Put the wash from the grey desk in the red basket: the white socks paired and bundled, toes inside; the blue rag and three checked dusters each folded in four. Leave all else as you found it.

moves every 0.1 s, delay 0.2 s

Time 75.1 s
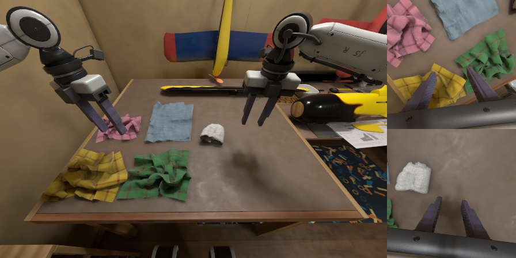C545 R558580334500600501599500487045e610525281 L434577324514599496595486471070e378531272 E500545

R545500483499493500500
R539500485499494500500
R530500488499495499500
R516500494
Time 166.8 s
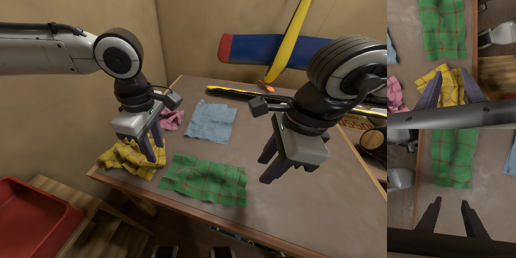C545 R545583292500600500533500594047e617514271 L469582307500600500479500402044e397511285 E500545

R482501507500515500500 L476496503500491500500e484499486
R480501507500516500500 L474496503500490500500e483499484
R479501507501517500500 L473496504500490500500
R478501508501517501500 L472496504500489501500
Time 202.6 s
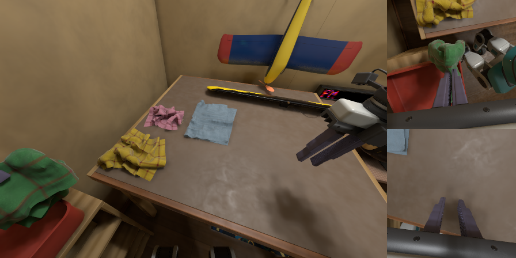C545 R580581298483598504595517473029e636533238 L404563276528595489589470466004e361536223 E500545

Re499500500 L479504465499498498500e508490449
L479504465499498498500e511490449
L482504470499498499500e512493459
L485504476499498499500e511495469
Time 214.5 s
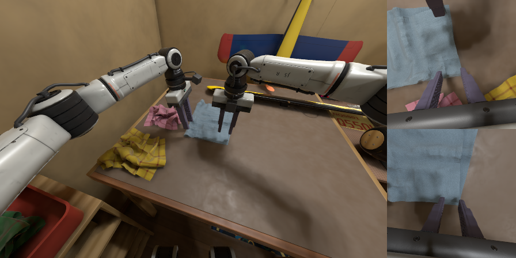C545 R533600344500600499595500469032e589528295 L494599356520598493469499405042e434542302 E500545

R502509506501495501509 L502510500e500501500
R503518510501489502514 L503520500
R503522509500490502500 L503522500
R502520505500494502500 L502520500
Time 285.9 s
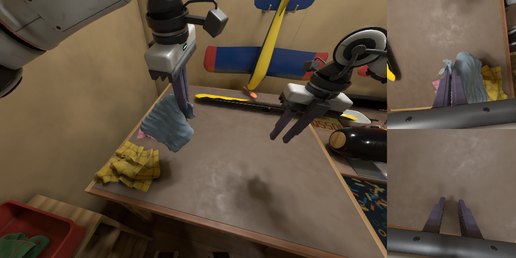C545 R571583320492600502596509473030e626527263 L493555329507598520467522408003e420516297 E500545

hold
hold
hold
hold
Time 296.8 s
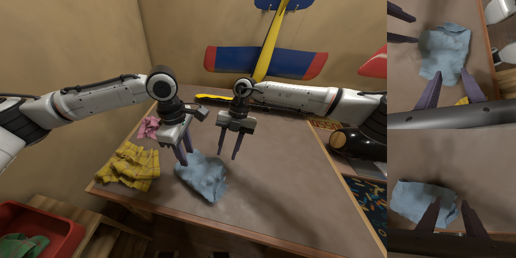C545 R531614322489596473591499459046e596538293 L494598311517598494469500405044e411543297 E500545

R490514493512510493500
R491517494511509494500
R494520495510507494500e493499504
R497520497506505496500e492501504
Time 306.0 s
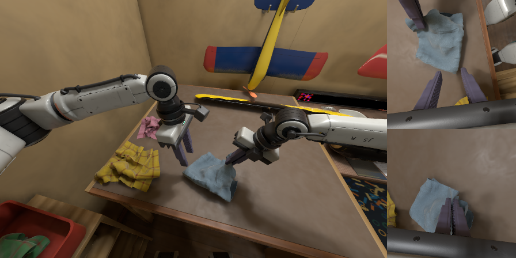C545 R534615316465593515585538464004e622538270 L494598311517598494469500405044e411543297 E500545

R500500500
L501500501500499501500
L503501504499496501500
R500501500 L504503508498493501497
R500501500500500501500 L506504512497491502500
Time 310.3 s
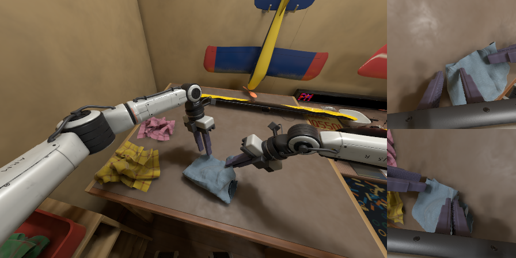C545 R535619316451585521578553466004e628542261 L513621332524594475565466432038e440554300 E500545

L504513496
L502509497
hold
L500500500
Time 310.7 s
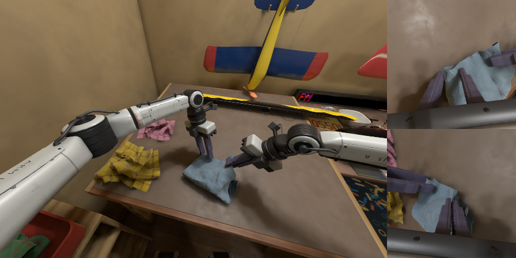C545 R535619316451585521578553466004e628542261 L515626331524594475565466432038e441557300 E500545

L500499500500500500486
hold
L500500500
hold
L500500500500500500490
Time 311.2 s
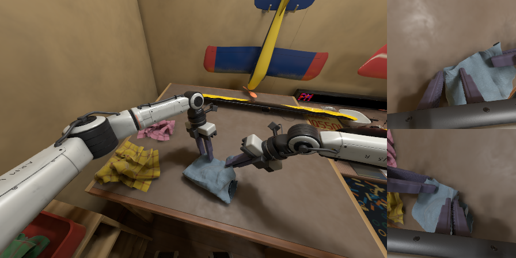C545 R535619316451585521578553466004e628542261 L515626331524594475565466432024e441557300 E500545

L500500500500500500490
L500500500500500500497
hold
L500500500500500500494
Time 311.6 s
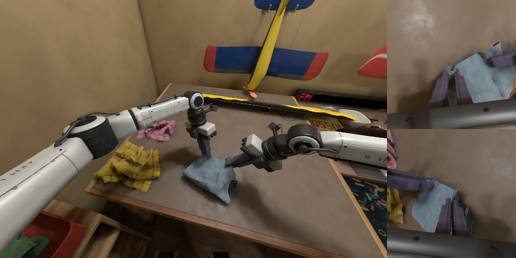C545 R535619316451585521578553466004e628542261 L515626331524594475565466432011e441557300 E500545

L500500500500500500494
hold
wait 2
L500500500500500500490
hold
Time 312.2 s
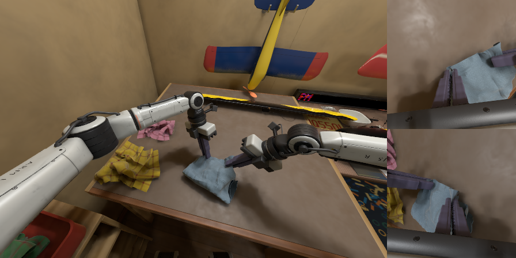C545 R535619316451585521578553466004e628542261 L515626331524594475565466432005e441557300 E500545

hold
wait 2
L499496501500498500500
L498492501500497500500
L497489501500496500500
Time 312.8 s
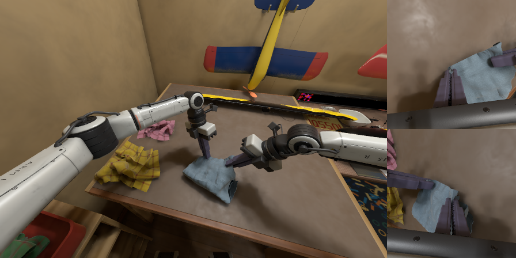C545 R535619316451585521578553466004e628542261 L515625331524594475566466433002e441557300 E500545

L497488500500496500500
L498488500500496500500
L498491501500497500500
L499495500
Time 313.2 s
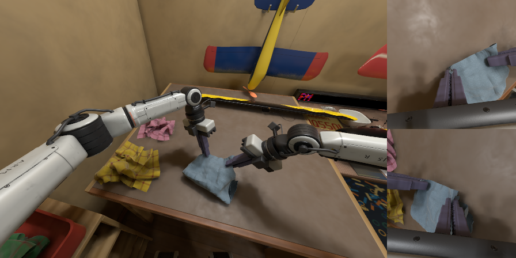C545 R535619316451585521578553466004e628542261 L514620331526594477570466437002e437555300 E500545

hold
hold
hold
R498492501501500499500 L497492499501496499500
R496483501503501498500 L494483498503493498500
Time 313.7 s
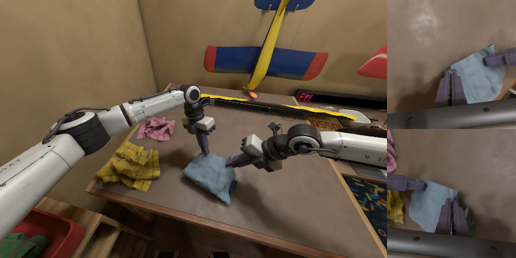C545 R535619316451585521578553466004e628542261 L513619331526594477570466438002e437555300 E500545

R494476501505501497500e499489503 L491475497505491496500e467490498
R493472503506502496500e498488505 L490471496506489495500
R492469503506502496500e497489507 L489468496506488495500
R492468504507502496500e496488507 L489467497506488495500
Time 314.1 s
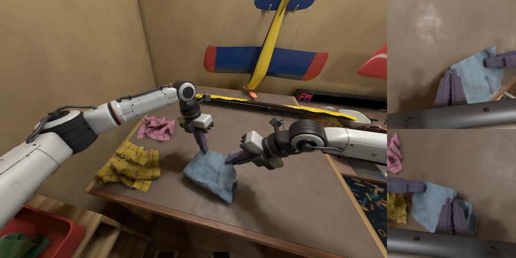C545 R533611317455585527579552468004e627538262 L511611330532594487576466444002e423551299 E500545

R492468504507502496500e494486509 L490466498506489496500
R492468505507502496500 L490467500506490496500
R493469507506502496500 L491468503507491496500
R493470510506502496500 L492469507507491497500
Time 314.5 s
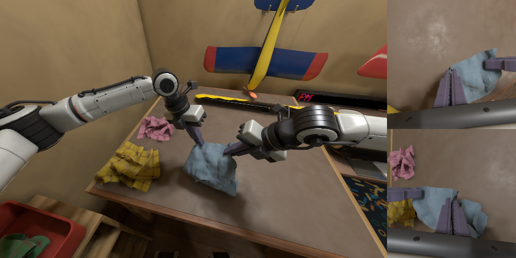C545 R529594319462584538582550471004e625532266 L505594329540591505583466456002e410546296 E500545

R494469515507501496500 L493468512507492497500
R495467519507501496500 L494467516508492497500
R495467522507502497500e487481511 L495466519508492496500
R495467525508502497500 L495466522508493496500
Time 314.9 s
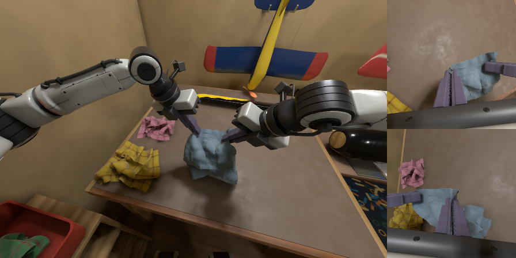C545 R527582324467582546584548474004e620526272 L502581333543588519586466462002e405540295 E500545

R496468527508502496500 L495467523508493497500
R497469527507502496500 L496468523508493498500e499483499
R498471525507501497500 L497472521507494498500
R498474523506501497500 L497474520506495498500
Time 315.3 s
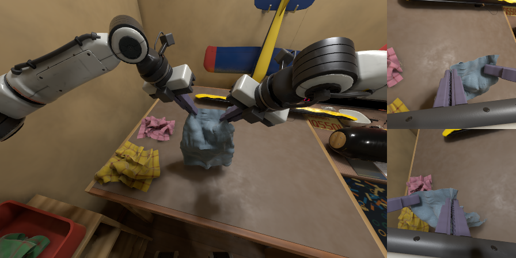C545 R525566337474578557586546477004e614518276 L500564344544582536589466468002e404534294 E500545

R497479519505501498500e489487506 L497478517505495498500
R498484514505501498500 L497483513505496498500
R500491508 L499491506503498499500
R500497503 L500497502
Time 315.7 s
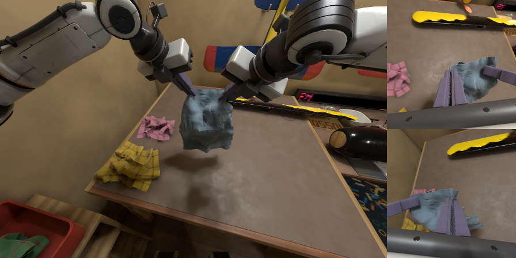C545 R524557345478574563587544479004e609514279 L499555351544577546590466472002e404530294 E500545

hold
hold
hold
hold
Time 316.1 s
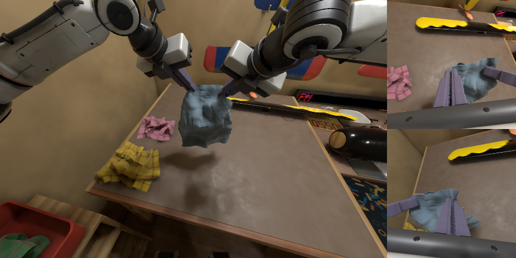C545 R524556346478574564587544479004e609514279 L499554352544577546590466472002e404530294 E500545

hold
R501500500 L500501499
hold
hold
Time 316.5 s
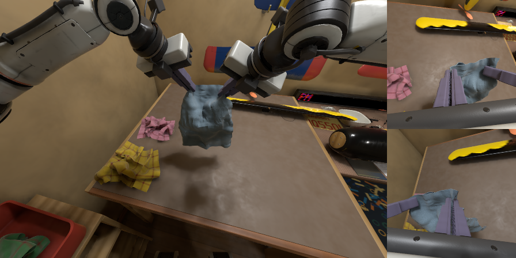C545 R524556346478574564587544479004e609514279 L499554352544577546590466472002e404530294 E500545

hold
hold
hold
hold
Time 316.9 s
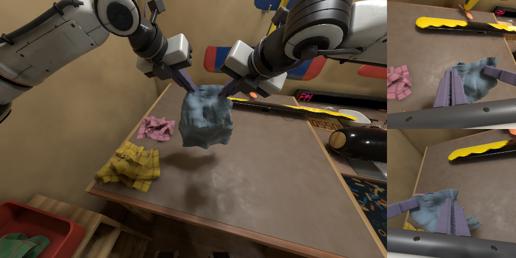C545 R524556346478574564587544479004e609514279 L499554351544577546590466472002e404530294 E500545

hold
hold
hold
hold
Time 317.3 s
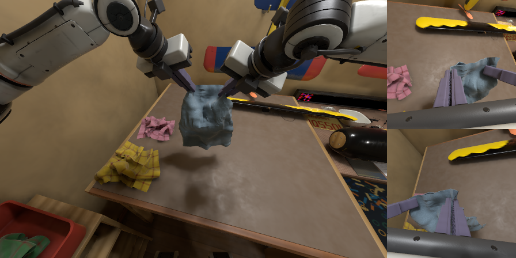C545 R524556346478574564587544479004e609514279 L499554352544577546590466472002e404530294 E500545

hold
hold
hold
hold
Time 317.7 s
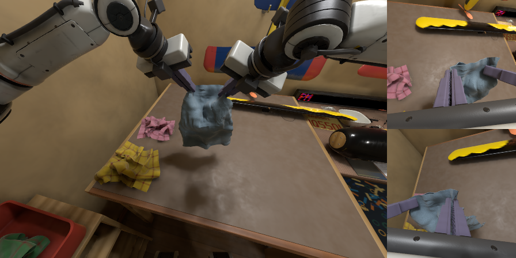C545 R524556346478574564587544479004e609514279 L499554352544577546590466472002e404530294 E500545

hold
R503504513501501498500 L503504514502498499500
R507509528503502497500 L507508529504497499500
R509513539504502496500 L509512539505496499500
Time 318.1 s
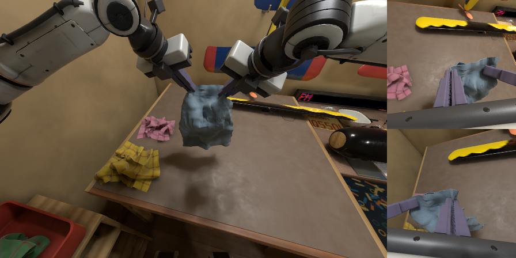C545 R525557350480573565588542479004e609514280 L500555356544576549590466473002e405530295 E500545

R510514542505502495500 L510513542506496498500
R508514536505502496500 L508515537506496498500
R506516527504502497500e493506507 L506517528505497499500
R504518514 L503518514
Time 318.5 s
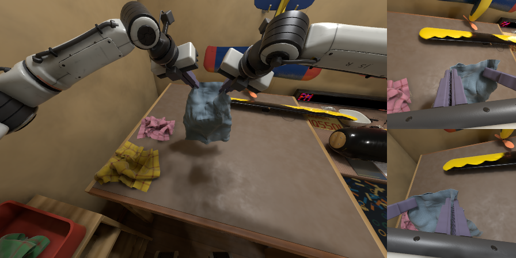C545 R529563366487570570590538479004e605518284 L503562372542571556591466475002e412535298 E500545

R500519502 L501519502
R499522495 L499521496
R498524493501500500500 L498524493e491511496
R498524491 L497524491e491510496
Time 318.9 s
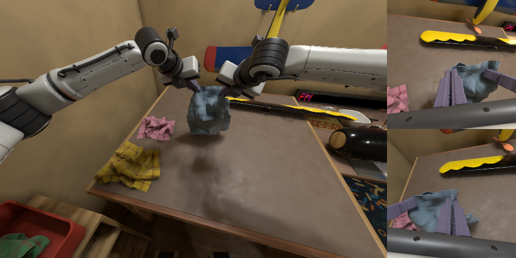C545 R529571368488569571590538478004e604522286 L504569374542570558591466475002e413540298 E500545

R498522488 L497522488e490511495
R496521482499499499500 L496522482499500499500e488511494
R494521476498499499500 L494521476498500499500
R493521470497499499500 L493520470497501499500
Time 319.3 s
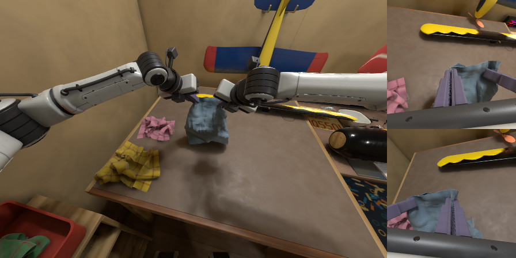C545 R527583360488569571591537479004e605526286 L502581367543570557590465475002e408545295 E500545

R493519466496499499500e499503501 L492519466496501500500
R492518464496499499500e497501502 L491518464496501500500
R491517464495499499500e497503503 L492518463495502499500
R491517463494498498500e495503504 L492517463494502499500
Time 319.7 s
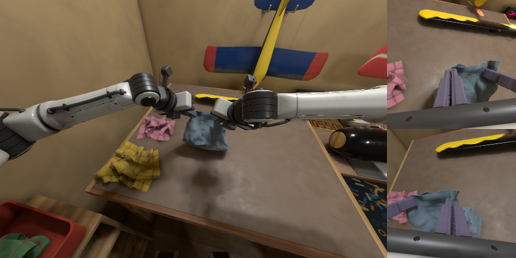C545 R524591345488573567591535478004e605528286 L498589351544572553590463476002e400549291 E500545

R491516463493498498500e493501505 L491516463493503499500
R492516462491498498500e493500505 L491515463492503500500
R491515462490497498500e492500505 L491515462491503500500
R491514462490497497500 L491514461491504500500
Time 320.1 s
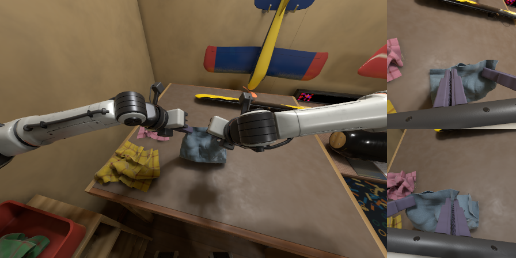C545 R520598329488581558593530478004e602529288 L495596335547577543588459476002e392552285 E500545

R491512462490498497500 L491513462491504499500
R491512462490498498500 L491512463491504499500
R492512462490498498500e487501508 L492511463491504500500e487497488
R491511462490497498500e485500508 L492511462490505500500
